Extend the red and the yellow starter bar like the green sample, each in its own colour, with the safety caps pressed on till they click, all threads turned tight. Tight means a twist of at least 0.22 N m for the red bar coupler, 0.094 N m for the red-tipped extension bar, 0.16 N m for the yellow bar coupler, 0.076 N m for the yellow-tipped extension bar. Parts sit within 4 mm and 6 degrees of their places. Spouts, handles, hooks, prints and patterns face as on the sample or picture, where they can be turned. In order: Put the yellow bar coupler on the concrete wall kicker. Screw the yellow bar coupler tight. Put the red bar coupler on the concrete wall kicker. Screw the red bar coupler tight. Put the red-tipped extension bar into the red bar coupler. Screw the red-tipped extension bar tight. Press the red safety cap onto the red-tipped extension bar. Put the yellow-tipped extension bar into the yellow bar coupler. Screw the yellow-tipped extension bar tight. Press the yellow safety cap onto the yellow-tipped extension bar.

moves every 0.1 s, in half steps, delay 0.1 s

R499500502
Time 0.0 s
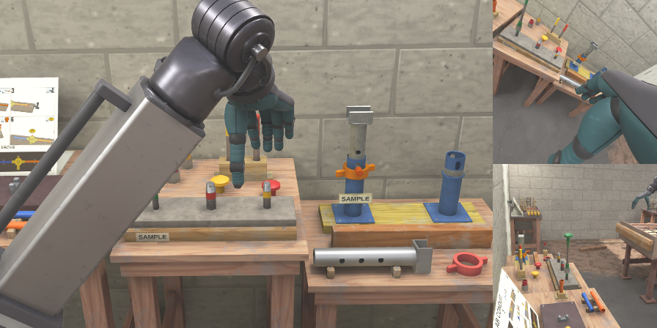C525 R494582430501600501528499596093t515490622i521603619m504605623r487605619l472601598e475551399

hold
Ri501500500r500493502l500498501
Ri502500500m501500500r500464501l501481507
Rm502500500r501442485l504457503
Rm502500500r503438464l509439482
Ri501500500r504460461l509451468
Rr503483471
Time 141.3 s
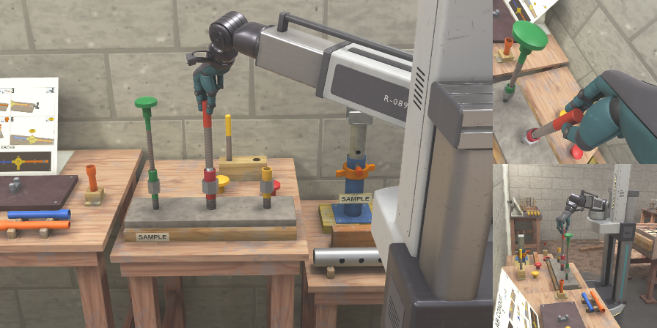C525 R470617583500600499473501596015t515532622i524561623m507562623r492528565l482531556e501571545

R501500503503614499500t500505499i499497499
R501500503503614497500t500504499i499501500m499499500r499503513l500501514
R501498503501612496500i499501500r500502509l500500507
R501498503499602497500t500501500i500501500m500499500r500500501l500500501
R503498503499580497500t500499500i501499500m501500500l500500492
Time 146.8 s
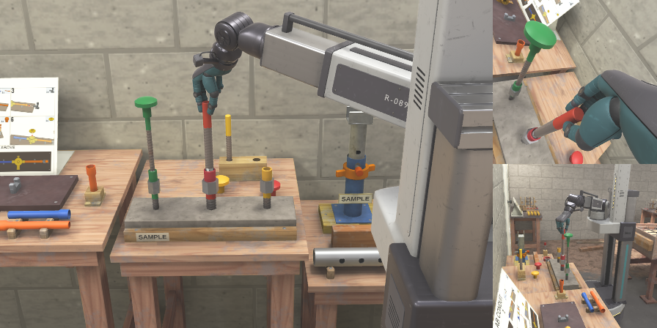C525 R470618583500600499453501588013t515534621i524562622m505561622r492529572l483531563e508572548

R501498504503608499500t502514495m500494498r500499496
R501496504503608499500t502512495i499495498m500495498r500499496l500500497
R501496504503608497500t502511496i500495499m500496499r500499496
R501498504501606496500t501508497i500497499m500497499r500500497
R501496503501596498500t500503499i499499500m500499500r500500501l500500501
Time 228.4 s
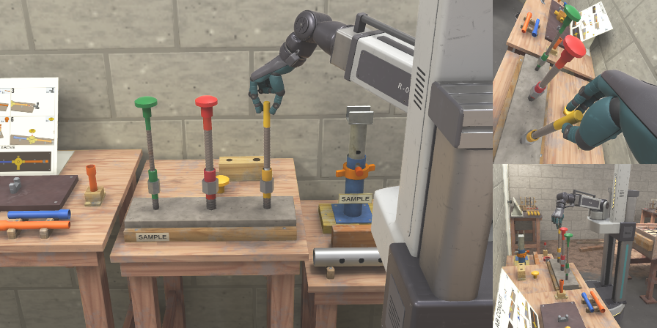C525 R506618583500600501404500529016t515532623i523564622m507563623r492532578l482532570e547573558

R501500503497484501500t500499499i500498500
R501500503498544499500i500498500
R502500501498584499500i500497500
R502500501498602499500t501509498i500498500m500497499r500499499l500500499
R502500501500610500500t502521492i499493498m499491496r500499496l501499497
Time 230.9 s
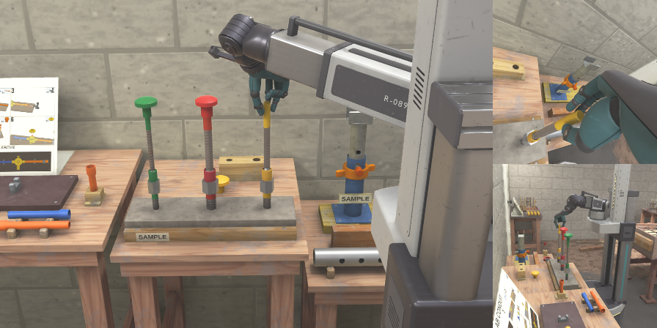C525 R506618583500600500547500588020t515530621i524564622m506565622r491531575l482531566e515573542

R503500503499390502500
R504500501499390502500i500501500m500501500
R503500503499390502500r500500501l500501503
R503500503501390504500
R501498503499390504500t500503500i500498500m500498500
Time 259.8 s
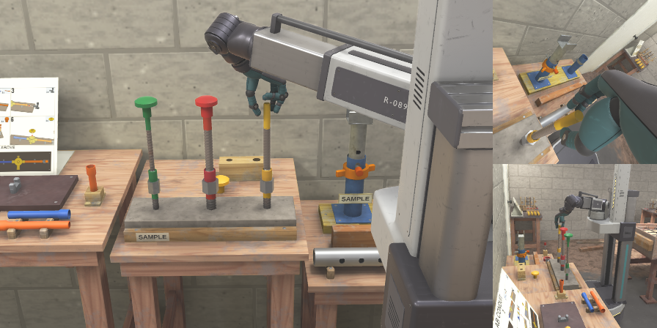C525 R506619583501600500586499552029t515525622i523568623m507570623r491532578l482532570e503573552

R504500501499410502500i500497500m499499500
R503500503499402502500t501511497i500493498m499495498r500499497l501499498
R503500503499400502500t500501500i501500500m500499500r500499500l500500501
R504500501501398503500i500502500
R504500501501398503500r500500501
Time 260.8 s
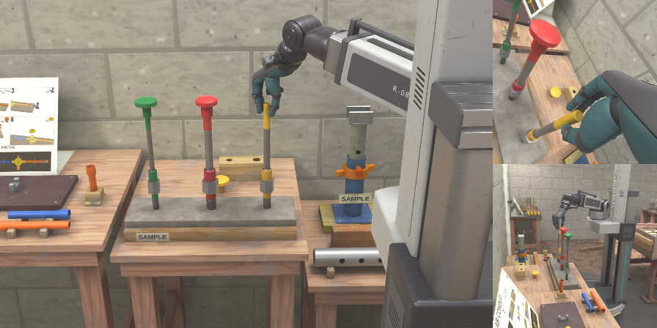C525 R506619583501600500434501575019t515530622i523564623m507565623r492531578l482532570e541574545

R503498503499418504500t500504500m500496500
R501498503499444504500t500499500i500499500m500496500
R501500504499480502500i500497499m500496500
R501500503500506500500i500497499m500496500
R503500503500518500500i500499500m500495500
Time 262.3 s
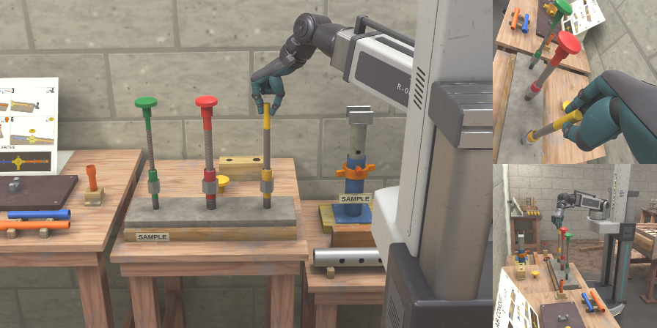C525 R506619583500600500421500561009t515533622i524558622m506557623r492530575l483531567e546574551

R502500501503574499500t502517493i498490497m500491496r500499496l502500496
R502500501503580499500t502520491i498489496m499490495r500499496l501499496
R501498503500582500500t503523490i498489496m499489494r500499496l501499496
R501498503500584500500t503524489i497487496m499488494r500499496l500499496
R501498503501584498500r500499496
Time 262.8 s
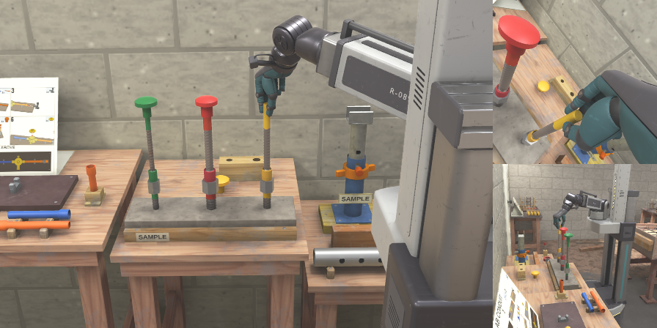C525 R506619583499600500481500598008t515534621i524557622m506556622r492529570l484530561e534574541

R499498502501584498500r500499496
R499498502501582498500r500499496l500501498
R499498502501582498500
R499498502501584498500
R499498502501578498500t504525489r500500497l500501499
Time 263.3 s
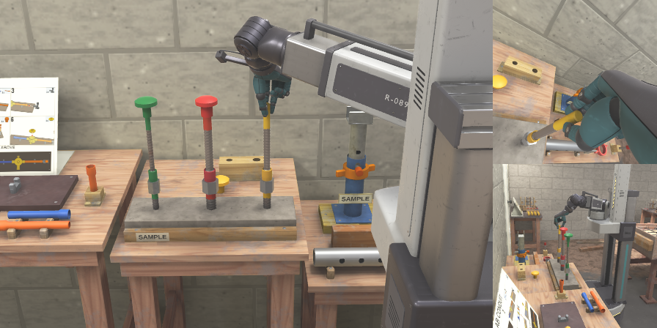C525 R506619583499600501547500588008t514533621i523556622m506556623r492528566l483531557e518574541

R499498502499568497500
R499498502498554499500
R499496502498542499500
R499496502498532499500
R499498502498522499500
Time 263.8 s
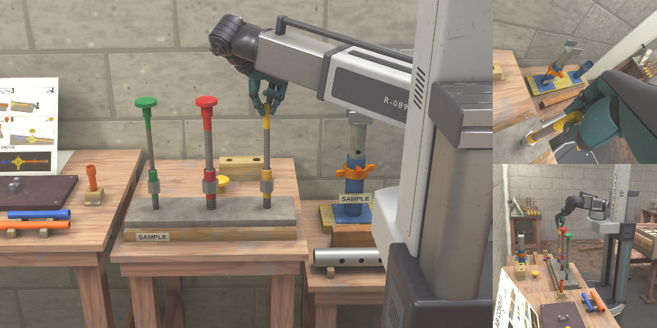C525 R506619583500600501585499553008t514534621i523557622m506556623r492528564l483531556e505573549

R499496502498512499500t506524489m499487493r500501498l501500501
hold
hold
R501500503500500500500
hold
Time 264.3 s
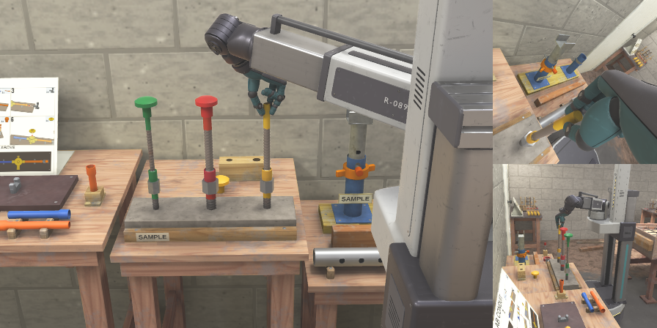C525 R507619583501600501589499546008t514534621i523557622m507556623r492528564l483531556e502573552

R501498503
hold
R501500503500500500500
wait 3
R501498503497500501500t505522490i498489496m499489494
R499496504497502501500t502510497i499495499m499495498r500500499
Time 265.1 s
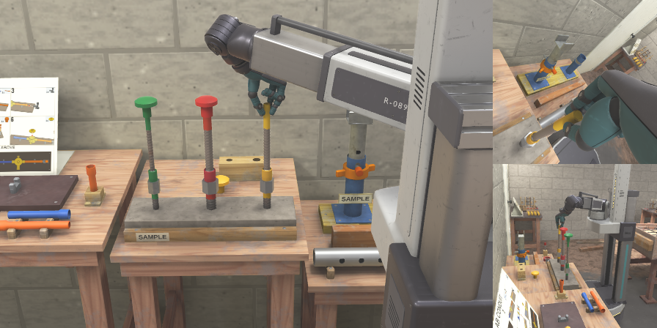C525 R507619583501600502589498546008t514534621i523557622m507556623r492528564l483531556e502574552

R499496504497504501500t500499500i500501500m499500500r500499500l501500500
Rm499500500r499500500l500500499
R501498503500502500500m501500499r500500499l499500500
R501498503500502500500t501499500i499500500m501500499r500501500l500500501
R501498503499504502500t501498499i500501500m501501499l500500501
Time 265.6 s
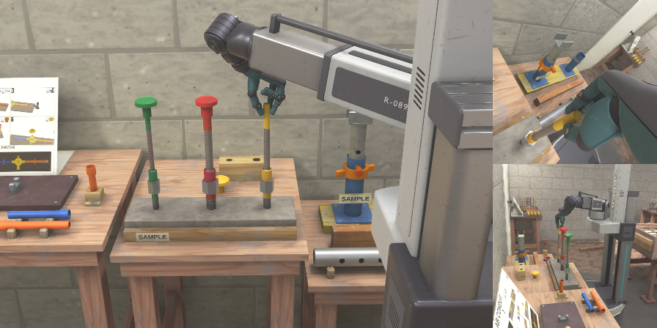C525 R506619583501600501590499544012t514532622i523559622m506558623r492528564l483531556e502573553

R501498503497498501500t501495500i500506501m500506500r500500502l500500502
R501500503498472499500i500508500m500509499r499501505l500499506
R501500503500442500500t500498501i500507501m499509500r499501505l500500506
R504500501499418502500t500501500i501503500m499503500r499501504l500501507
R504500501499404502500r499502508l500500504
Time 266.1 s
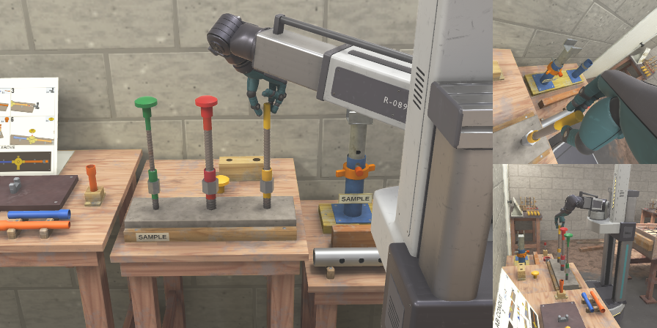C525 R506619583501600500580499560024t515527622i523566623m507567622r492529569l482531561e505573549

R504500501500400500500t500501500m500498500l500500506
R504500501500398500500r500500505l500500505
R504500501499398502500r500501503l500501506
R503500503499398504500l500501502
R501500503499398504500l500501502
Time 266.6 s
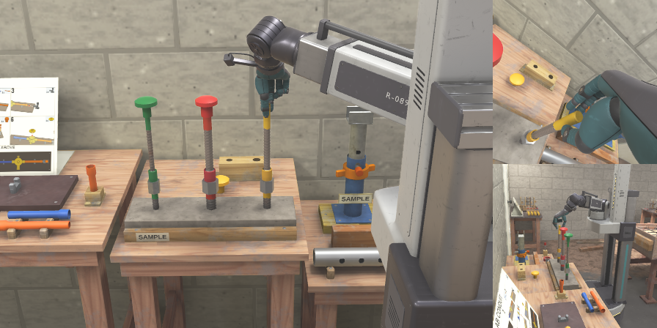C525 R506619583501600500503500600023t515529622i524566623m506566623r491531577l482531568e527574540

R502500501499398502500t500501500i500498500m500499500
R504500501499398502500t500505500i500495500m500496500
R503498503499400504500m500496500
R502498505499408504500t500504500i500495499m500496500
R503498503499424504500t500499500i500496499m500496500
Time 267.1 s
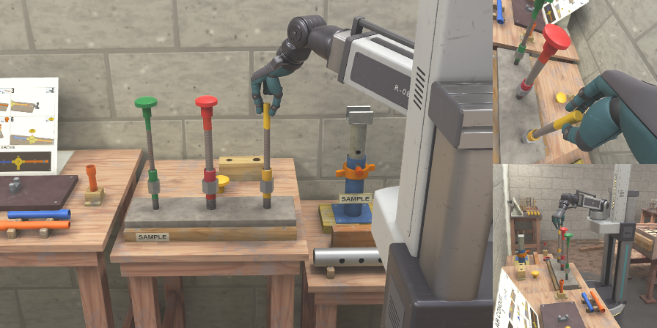C525 R506619583501600500423501563016t515532622i524563623m506563623r491532579l482532570e545574550

R503500503499458504500t500499500i500497499m500496500
R503500503499492502500i500499500m500496500
R501500503498512499500m500495500
R501500503498520499500i500505501m500495500
R503500503500522500500m500495500
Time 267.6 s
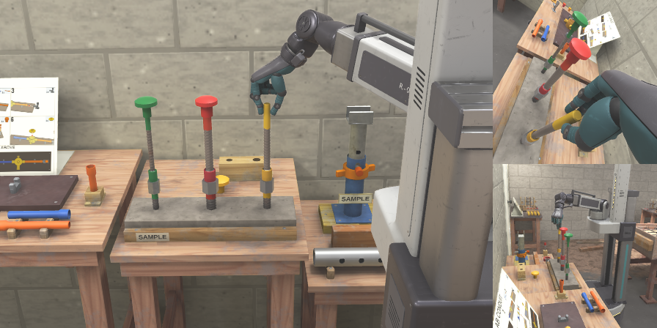C525 R506619583500600500407500537013t515531622i524559622m506558623r491532579l482532570e547574557

R502498501500520500500t500510497i499496499m500498498r500499498
R502500501500512500500t501515495i499491498m499495497r500499496l501499497
R502500501l502499496
Rt502513496m499493497r500499496
Rt503515495i498493498m500492496r500499496l502500496
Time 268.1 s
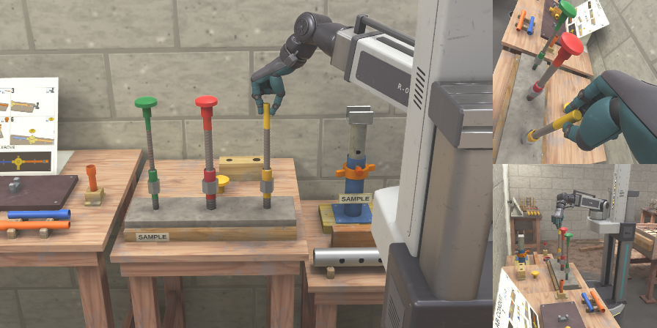C525 R506619583500600500413500550009t515533622i524558622m506556623r491531576l482531567e547574553

Rt503518493i498492497m500491495r500499496l501499496
Ri498492498r500499496l501499496
R501498503500514500500t503520493i498491498m499490496r500499496l501499496
R501498503500538500500r500499496
R502500501500560500500t504522491i498489496m499489495r500499496l500500498
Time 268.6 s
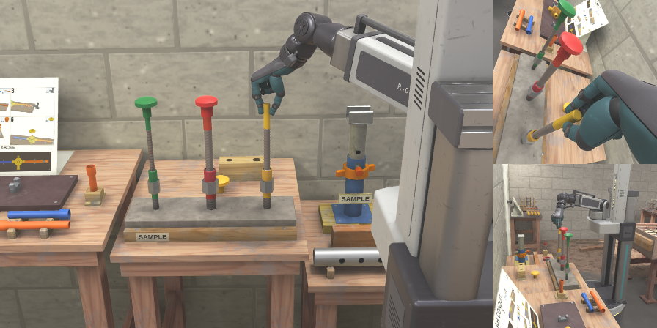C525 R506619583500600500417500556008t514533622i523558622m506555622r492529571l484530560e546574551

R502500501502572501500t505525489i498489496m499488494r500499496
R501500503502580501500t506527488i498487496m499486493r500500496l500501499
R501500503501584498500r500500496l500501499
R501498503501584498500t508526488r500500496l500501499
R501498503503584499500t509526488m502489494
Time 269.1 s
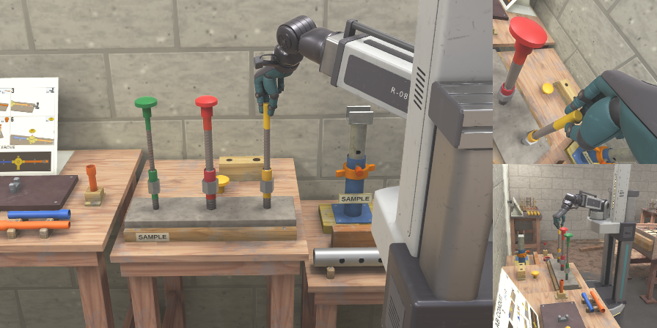C525 R506619583500600500464500593005t511535621i524556622m503553622r492529567l483530558e537574542

R501498503503584499500
R501498503501584498500t514526488m501488493r500501497
R499498502500584500500m498488493
R501498503500584500500t517526488i497491497
R502498501499580497500t520525488m499483491
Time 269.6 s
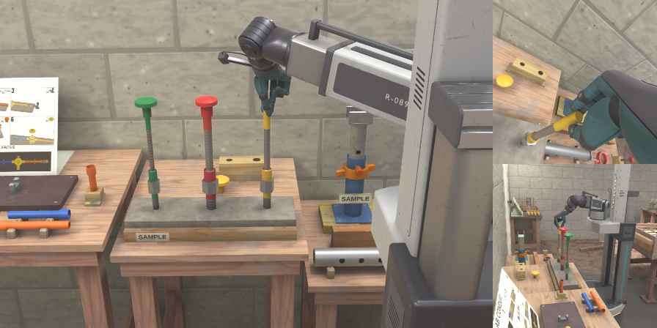C525 R506619583499600501538499593003t505537620i524553621m506557623r492529564l483531556e519574541

R502496501499572497500t523524488m500482490r500500499
R502496501498558499500
R504496501498544499500t516524490i497491496m502482492
R504494499498534499500
R503494499500524500500
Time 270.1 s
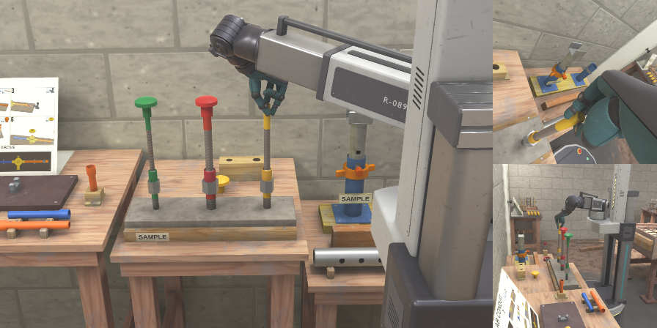C525 R506620584500600501582500557000t500542618i523549619m504557623r492529564l483531556e505574550

R503494499500516500500
hold
hold
R502498501500500500500
hold
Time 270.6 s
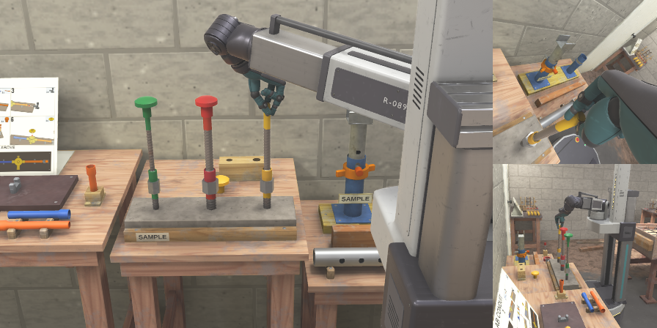C525 R506620584501600501589499546000t498543618i522547619m507559624r492529564l483531556e502574552

hold
hold
R502500501500500500500
hold
hold
hold
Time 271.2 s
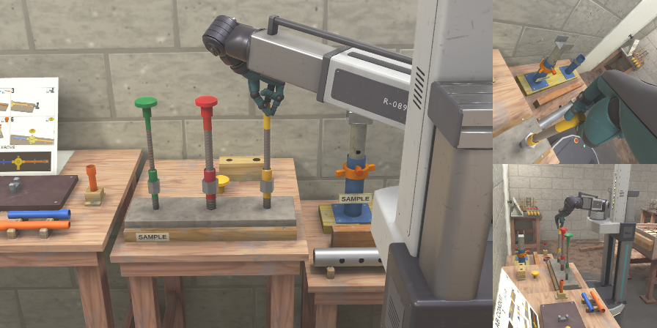C525 R506620584503600501589497545000t498543618i522547618m507559624r492529564l483531556e501574553

R502498501t518521491m498479491
R503496499499500504500t517517493i500498499m498483492r499500500l500500502
R503494497498500506500t515503499i501509502m500496496r499501505l501499505
Rt515486503i503520504m501510498r499501507l500501509
R505494498499502502500t514481504i502518504m501512499r500502511l500501509
Rt516480504i503523504m500511499
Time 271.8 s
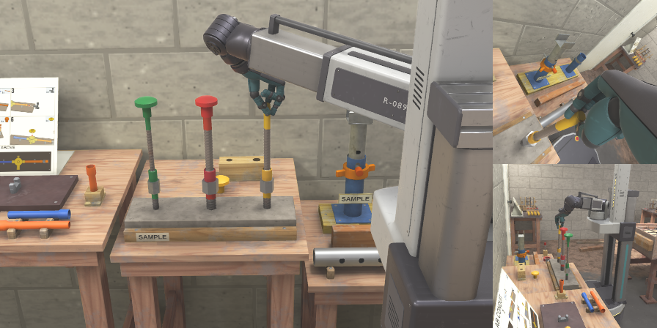C525 R506620584501600501589499545000t500541618i523551619m506562623r492530569l483530561e502574553

R504498501499502502500t510488502i499515502
Rt504496501i499506501m500501500r500501503l500501505
Ri499499500
Rt498502500
hold
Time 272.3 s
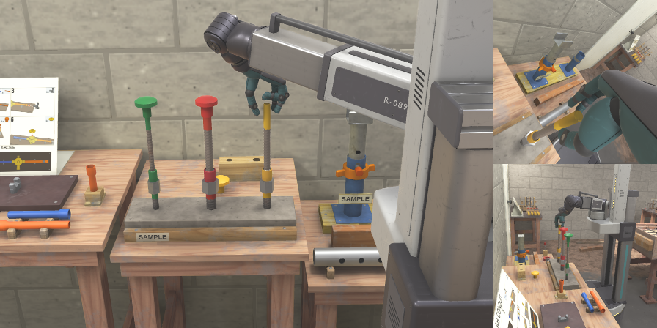C525 R506619583500600501590499543034t516523622i524572623m506571623r492532578l482532570e502573553

hold
hold
hold
R501500503
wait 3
R502500501500474500500t500504500i500495500m500496500
R501500503500444500500t500504499i500496499m500498499r500499499
R504500501500424500500t501512497i499492499m500494498r500499496l500500498
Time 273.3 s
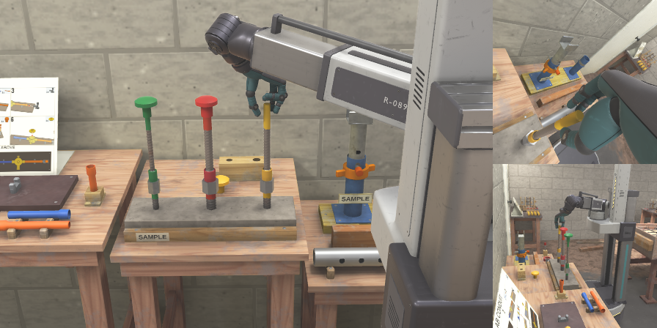C525 R506619583500600500580499560027t515527622i524567623m506569623r492532579l482532570e505573549

R504500501499412502500t500502500i500497500m500498500r500500499l500500501
R504500501499406502500t500502501i500497501m500497501l500500501
R503500503499408502500t500500501i500497500m500498501
R503500503499418502500t500503500i500495499m500496500
R501498503501432503500t500504500i500495499m500495500
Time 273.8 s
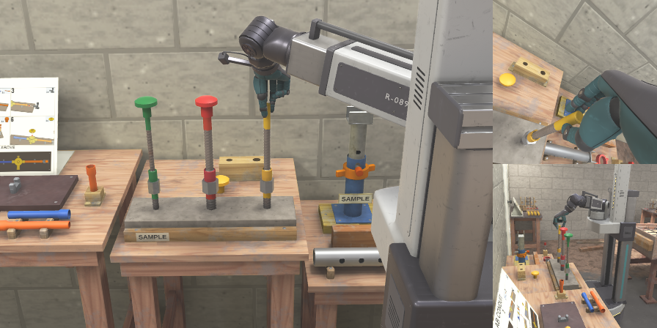C525 R506619583500600500520500598017t515531622i524562623m506565623r492532578l482532570e521574541

R503498503502462501500t500504500i500496499m500495500
R503500503502494501500t500499500i500499500m500495500
R503500503499512502500m500495500
R503500503499520502500m500497500
R501500503500522500500i500497500m500501500
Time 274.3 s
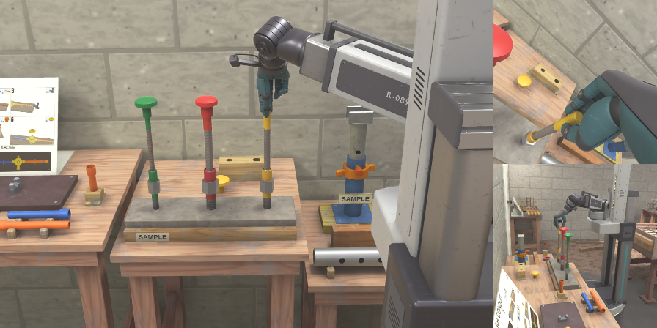C525 R506619583500600501503499600013t516531622i524559622m506558623r492532578l482532570e528574540

R502500501500520500500i500495499
R502500501500512500500
Rt500503499i500499499m500498499
Rt501512497i499496499m500493498r500499497l501500498
Rt501514496i498495498m500492497r500499496l501499496
R501498503500504500500t501515495i498493498m499492497l502499496
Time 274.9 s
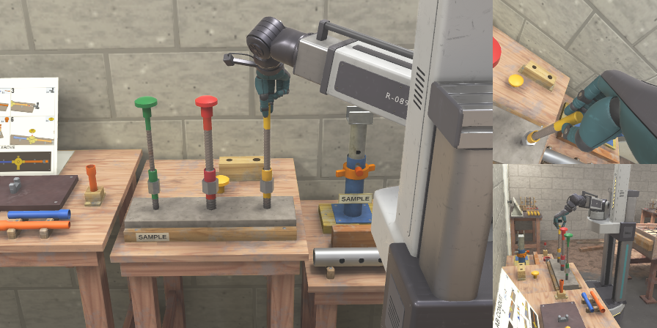C525 R506619583500600501514499599010t515532622i524555621m506559623r492532578l482532570e525574540

R501498503500518500500t501517494i498491497m499491496r500499496l502499496
R503498503500534500500t502518493m499490495r500499496l502500496
R503498503500548500500t503519493i498490497m500488495r500499496l501499496
R502498501500556500500r500499496l501499496
R502498501500560500500t504520492i498492497m499488495r500499496l500499496
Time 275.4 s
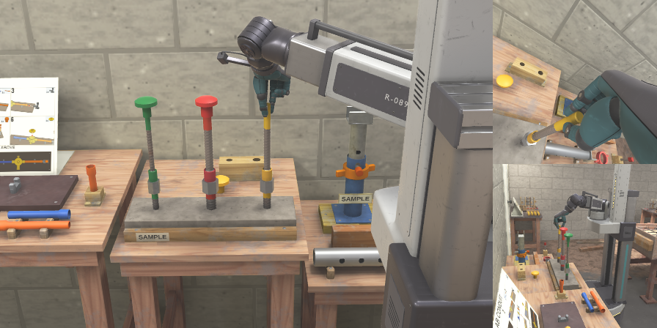C525 R506619583500600501536499593007t514533622i524553621m506558623r492530572l484531563e519574541

R502498501500560500500t506520492m498487494r500499496
R502498501498554499500t508522491m498484492r500499496
R504498501498546499500t511525489i498492497m499482491r500499496l500501499
R504498499498540499500t512526488m499481490r500500496
R503498499500534500500t513526488m496480490l500501499
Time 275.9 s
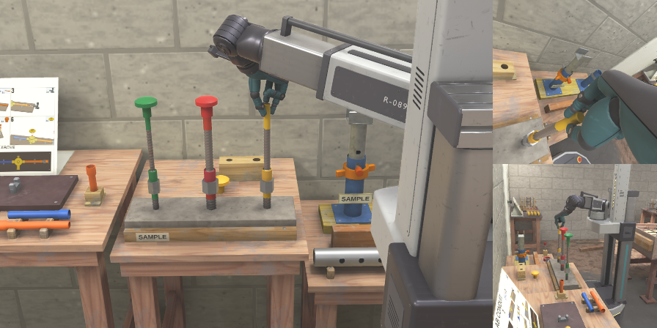C525 R506619584500600501576500565006t509534621i523550620m509560624r492528567l483530558e507573548

R502498501500526500500t514526488m496479489r500500497
R504496501500518500500i497493497m501482490
R502498501500510500500t515525488m498480489
hold
hold
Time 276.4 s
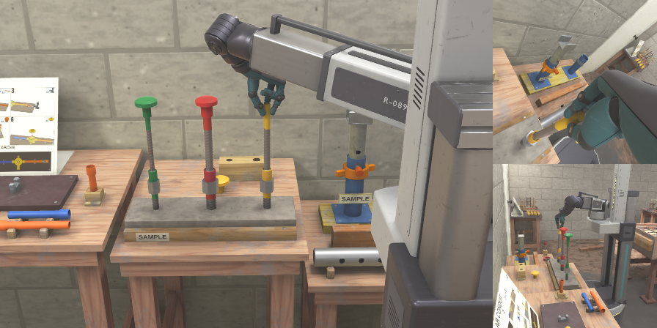C525 R506619584501600501588499547004t509536621i523551620m506560624r492528564l483531557e502573552

R504498501499502502500t513519492i498494497m499484492
R504498501499504502500t505507498i499498499m499494498r500500499
Rt500499500i500501500m499500500r500500501
R502498501500502500500m499500500r499500500
R503498499500504500500t501499500i500501501m500500499r500500499
